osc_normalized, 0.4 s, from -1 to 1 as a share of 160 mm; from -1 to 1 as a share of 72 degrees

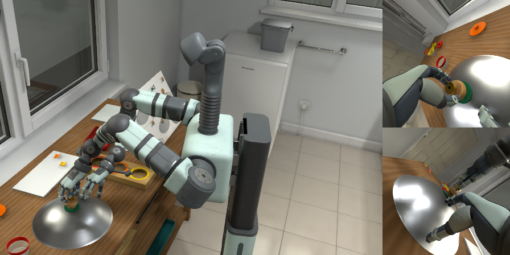R 486 -53 43, 22 44 -87, 39 78 49, 80, tips 13 -7 104, 20 86 105, 5 86 105, -8 33 56. L 532 39 117, 0 1 -100, -60 -80 -1, 36, tips 13 -15 104, 20 -64 105, 5 -64 105, -9 -34 55. Base. Camera 45 1144 1131, 5 -86 -51, -99 -10 7

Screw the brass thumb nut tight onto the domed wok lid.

[0.000, 0.000, 0.000, 0.000, 0.000, 0.000, -0.62, 0.000, 0.000, 0.000, 0.000, 0.000, 0.000, 0.000, 0.000, 0.000, 0.000, 0.000, 0.000, 0.003, 0.007, -0.007, 0.000, 0.000, 0.000, 0.25, -0.001, -0.029, 0.000, 0.000, 0.022, 0.000, 0.000, 0.011, 0.000, 0.000, 0.000, 0.000, 0.000, 0.000, 0.000]
